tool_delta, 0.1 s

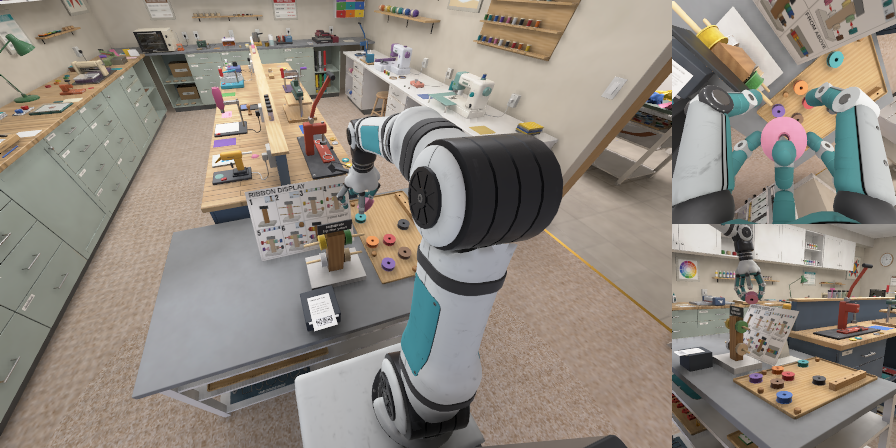R 85 506 603, 7 99 16, 97 -10 22, 57, tips 0 -53 147, 50 -17 147, 20 29 148, 13 -17 94, -33 -11 148. Base. Camera 844, 0 71 70, 100 0 0

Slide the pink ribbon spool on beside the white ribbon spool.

R485451480489497493485t500500500i500500500m495495498r500500500l506503498 B500500500
